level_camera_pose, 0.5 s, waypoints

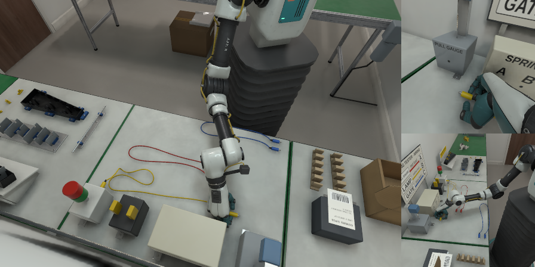R 110 786 186, 44 89 -11, -24 0 -97, 9, tips 18 30 106, 18 64 107, 6 43 74, -10 41 65, -21 39 59. Base. Camera 1587, 0 83 56, 100 0 0
R527697297544589489476500403009t500500500i500500500m500500500r500500500l500500500 B500500500

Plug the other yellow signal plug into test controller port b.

R527697297544589489476500403002t500505500i501493500
